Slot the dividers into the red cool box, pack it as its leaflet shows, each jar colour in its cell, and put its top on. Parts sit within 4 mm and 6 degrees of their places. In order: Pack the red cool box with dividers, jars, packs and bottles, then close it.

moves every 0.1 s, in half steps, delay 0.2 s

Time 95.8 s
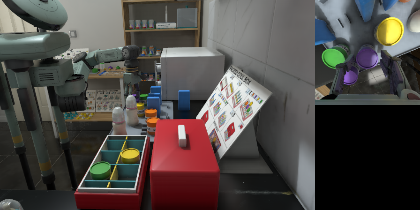C520 R470591530500600500449500414070e394547577

hold
hold
hold
hold
hold
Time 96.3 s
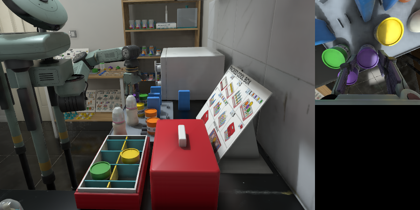C520 R470591530500600500449500414056e394547577

hold
R500478500
R500454500
R500428500
R499410498
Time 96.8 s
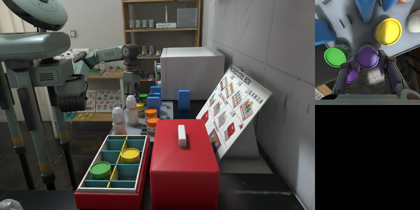C520 R470587530500600500449500414055e394546576

R500404487e521464487
R500412475e540480495
R499426460e561494500
R496440446501504502500e564490497
R496452425501506502500e566480488
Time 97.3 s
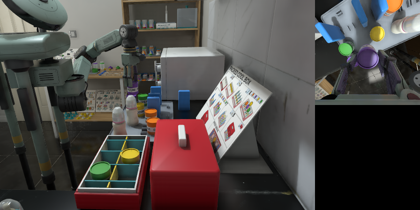C520 R470564527500600500449500414055e399538573

R495460405500506500500e581480483
R493474394500508500500e576470474
R493486393498510501500e571466467
R493492388498510501500e569460460
R494496390498510501500
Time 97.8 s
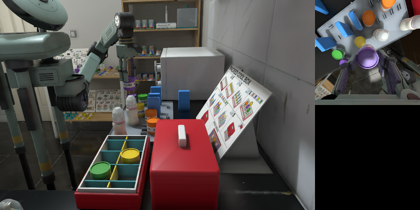C520 R468554503500600501444500417055e418533570

R493500388498512501500e569464449
R493500386497514499500e601486442
R495500386497514499500e623504433
R495502387498512501500e626512419
R495502386498512501500e612506407
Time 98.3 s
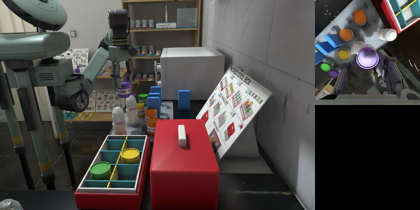C520 R466553473500600500435500424055e439523556

R495500386499512498500e600508396
R493498388499512498500e591512389
R494500390498512501500e570506389
R495502386498512501500e559508383
R493504388497512499500e544508388
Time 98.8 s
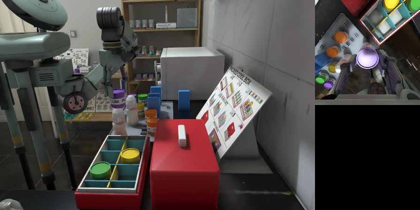C520 R465552443500600501427500432055e468525530

R493508386497510499500e541516380
R493516388497508499500e529514387
R496528396498508501500e515510402
R495538406497506499500e506508420
R497550429497504499500
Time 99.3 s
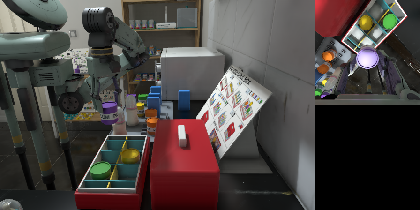C520 R463555413499600501421500439055e480527498

R500560449
R501554472
R502542489
R501524497
hold
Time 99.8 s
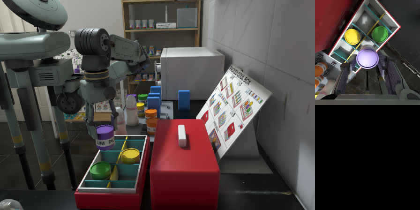C520 R462568398500600500419500441055e482531483

hold
hold
R503514501
R503528501
R503540501
R500544500
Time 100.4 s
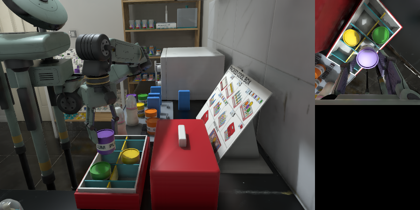C520 R462572398500600500419500441055e483533483

R500546500
R500544500
R500534500
R500522500
R500516500
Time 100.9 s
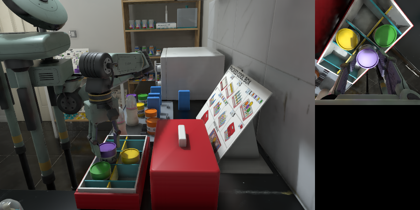C520 R462584398500600500419500441055e485537484

R500514500
hold
hold
hold
R500500500500500500511
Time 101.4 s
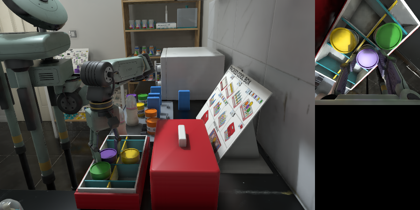C520 R462588398500600500419500441055e486539485

hold
hold
hold
hold
hold
R500490500
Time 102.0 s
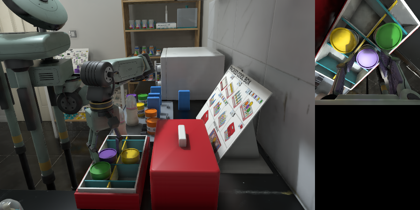C520 R462588398500600500419499441067e486539485

R501474502
R503458509
R512448521
R522446541
R533454560e499498558
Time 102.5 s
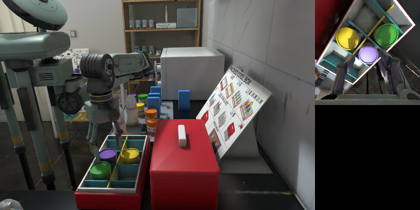C520 R463582399500600499419499441067e485537485

R540466575500502500500
R546474584
R548480591502502499503
R548488589
R548492589
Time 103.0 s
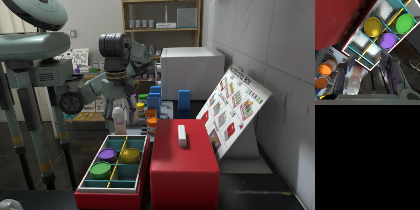C520 R473571418500600499419499442067e484536502

R550494591
R548496591503502501500e477514580
R551500593e466504581
R547508588e465506576
R546518584e458500574
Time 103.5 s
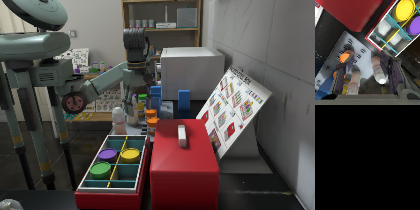C520 R486569443499600499418499443070e480541525

R540530573e463506564
R530540555
R518544534500502500500e484520533
R509540514e482498521
R501528504e485488512
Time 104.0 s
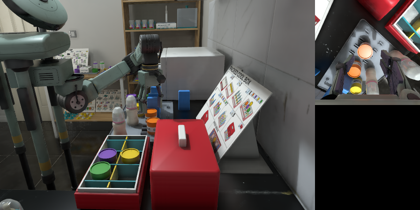C520 R496577462499600500418499443070e471544543

Re491490505
R500502500
hold
hold
R500512500
R500526500
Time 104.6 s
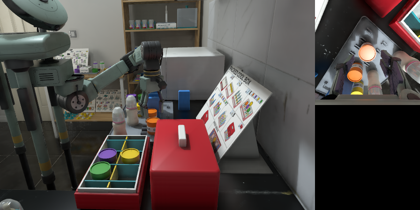C520 R497581463499600500417499444070e468543546

R500534500
R500534500
R500528500
R500520500
R500510500
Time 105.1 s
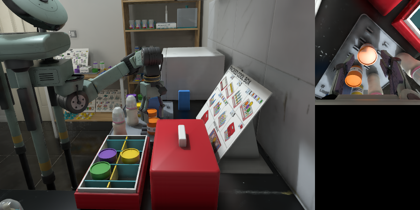C520 R497588463499600500417499444070e469546547

hold
R500500500
R499500498500500500477
hold
R500500500
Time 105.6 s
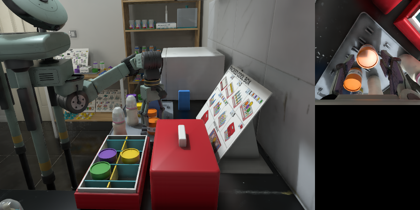C520 R497591463499600500418499443070e469547547

hold
hold
hold
hold
hold
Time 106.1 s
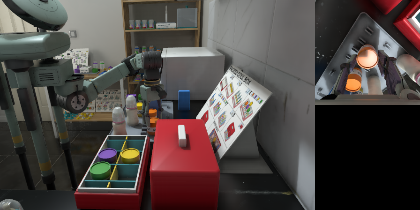C520 R497591463499600500418499443056e469547547

hold
hold
R500482500
R497460497
R487440481
R475432464
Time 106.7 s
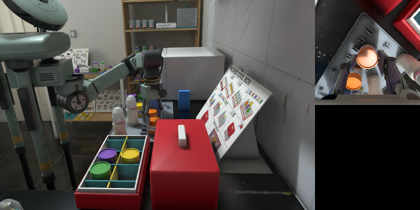C520 R497589463499600500418499443055e469547547

R460436446502502499500
R451444430500504500500
R443454420500506500500
R441464419500506500500e521468432
R441470419498506501500e535492424
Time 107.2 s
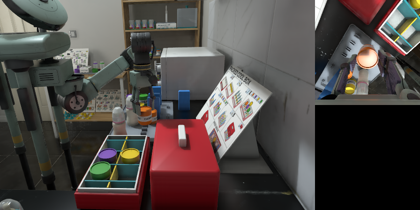C520 R487572450500600500416500445055e471535537

R440474417498506501500e534492419
R440482417500506500500e532496413
R440488417500506500500e528500408
R447502425e518498422
R458516440498502501500e518508435
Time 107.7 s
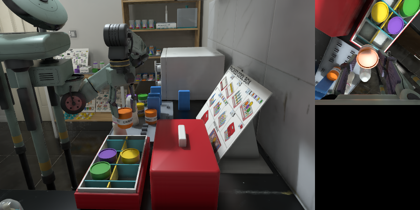C520 R473565429500600500414500449055e478530516

R473526463e523528456
R488528485e519530481
R497520497
R500506500
hold
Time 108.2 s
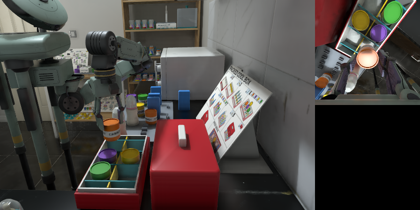C520 R463570416500600500413500451055e484534500

hold
R502514499
R502530499
R501540502
R501542502
R500546500
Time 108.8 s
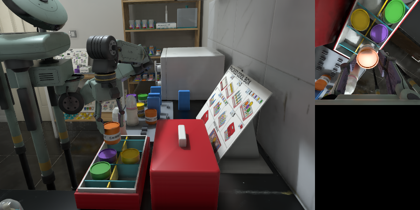C520 R463573416500600500413500451055e485536501

R500544500
R500534500
R498522501
R500516500
R500514500
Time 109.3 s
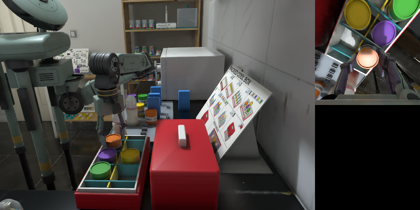C520 R463585416500600500413500451055e487541502

R500508500
hold
hold
R500500500
hold
hold
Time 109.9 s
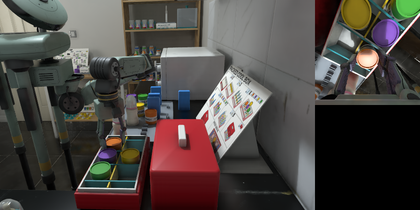C520 R463588416500600500413500451055e487542502

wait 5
R500500500500500500511
hold
hold
hold
R500496500
R500480500
R501460504
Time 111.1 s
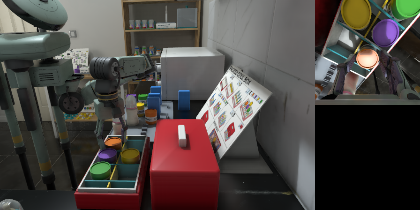C520 R463588416500600500413500451067e487542502

R506444517
R513436532500496500500
R523438554500488500500
R529444573502482499494
R534456586502474499500
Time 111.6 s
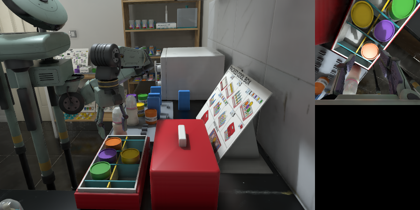C520 R465577419500600499413500450067e485537505

R536464593500468500489e472504586
R537472595501466502500
R535480591503464501496
R534486586502464499500
R534486586502462499495
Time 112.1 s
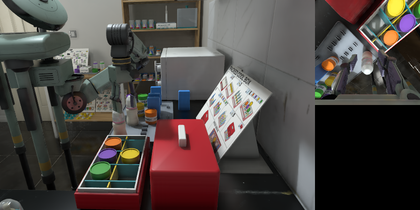C520 R474565442500600499428499430055e477537527

R533486584503462501500
R535486583503464501495
R535488583500464500500e434484561
R534488588500464500494e429482558
R534488594502464499500e441496550
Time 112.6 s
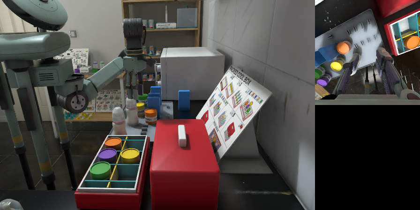C520 R483561465499600500456499410044e466538546

R537494595502466499495
R538504593502470499500e442500541
R537514589502474499500e438494536
R528526571502482499500e457506529
R519538549502490499500
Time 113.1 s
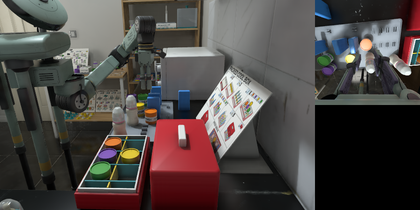C520 R492559490500600499487499401035e449537560

R511542526
R503536509
R500520500
hold
hold
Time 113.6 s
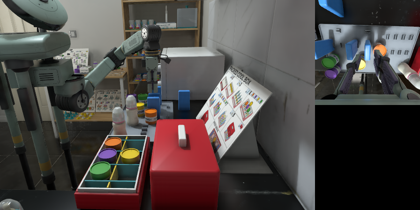C520 R497568502500600500496500400035e442541566

R500502500
R500514500500502500500
R499528498498504501500e491502505
R499542498498504501500e481494506
R500550500e486502507
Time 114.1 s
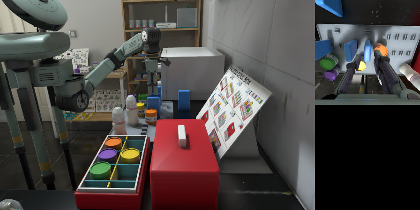C520 R497571502500600500495500400035e442542566

R500548500
R500540500
R500532500
R500522500
R500512500
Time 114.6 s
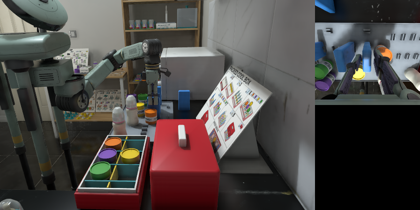C520 R497583502499600500494499400035e440544568

hold
hold
R500498500500500500475
hold
R500500500
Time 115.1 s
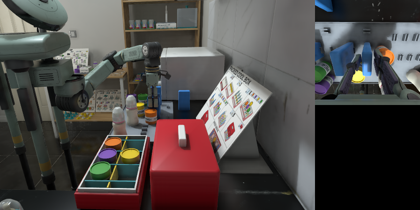C520 R497585502500600500494499400035e440545569

hold
hold
hold
hold
hold
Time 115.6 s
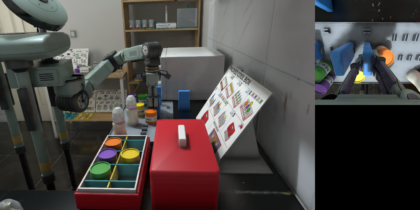C520 R497585502500600500494500400021e440545569

hold
hold
R500480500
R500456500
R500432500
R499420496
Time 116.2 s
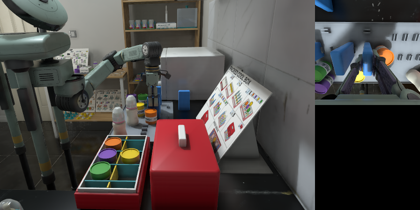C520 R497584502499600499494499400020e440545568

R497424480
R495438460
R491454429
R487464401
R486474384e566474439
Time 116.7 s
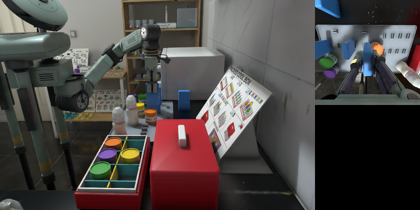C520 R496565498500600500494500400020e441535563

R483480377e580490432
R483488375e585500422
R481490371e586504411
R484490372e573498405
R483492370e567498394
